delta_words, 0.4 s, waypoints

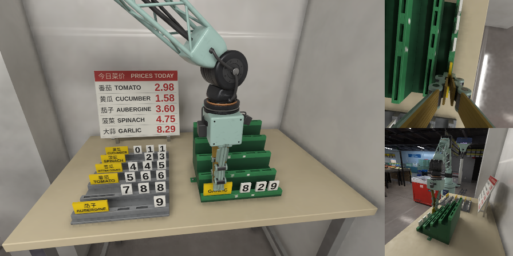R 84 394 462, 3 100 0, 12 0 -99, 5. Base. Camera 456, 1 41 91, 100 -1 0

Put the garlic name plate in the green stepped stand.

R down 5 open 16 B500500500
